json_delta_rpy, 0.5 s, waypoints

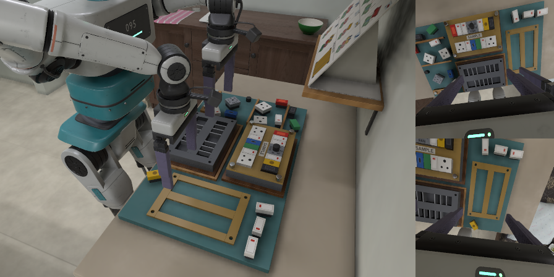R 420 -248 157, 0 0 -100, 5 -100 0, 128. L 439 -40 224, 0 0 -100, 0 -100 0, 128. Base. Camera 683 -689 658, -30 71 -64, 92 39 0

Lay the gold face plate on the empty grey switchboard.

{"right": {"position": {"x": 4.9, "y": 0.6, "z": -9.2}, "rotation": {"roll": -0.1, "pitch": -0.1, "yaw": 0.3}}, "left": {"position": {"x": -15.2, "y": 107.4, "z": -18.9}}}
